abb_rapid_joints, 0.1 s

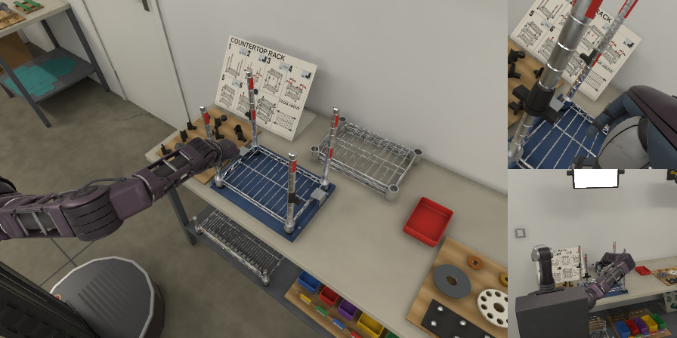R joints -39 118 21 82 131 -31 -8, 558 -395 215, 11 18 -98, 99 6 12, 13, tips 13 21 104, 13 57 105, 6 36 59, -8 35 52, -18 33 47. Torso joints 582. Base. Camera 128 -891 934, 48 43 -76, 61 -79 -6
MoveAbsJ [-38.9,118.4,21.4,81.9,131.2,-30.7,-7.9], vmax, fine, tool0;
g_MoveTo 12.7;
Set_thumb [12.9,21.4,104.3];
Set_index [13.0,57.3,105.3];
Set_middle [5.9,36.2,59.2];
Set_ring [-8.4,34.7,52.1];
Set_little [-18.2,32.9,47.4];
Set_torso [582.1];
Set_base [0.0,0.0,0.0];

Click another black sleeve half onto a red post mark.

MoveAbsJ [-30.3,110.0,19.2,87.7,124.5,-31.5,-15.2], vmax, fine, tool0;
g_MoveTo 13.8;
Set_thumb [13.5,20.5,104.1];
Set_index [13.4,57.8,105.1];
Set_middle [4.9,36.2,61.2];
Set_ring [-8.4,34.8,53.4];
Set_little [-17.2,32.7,47.9];
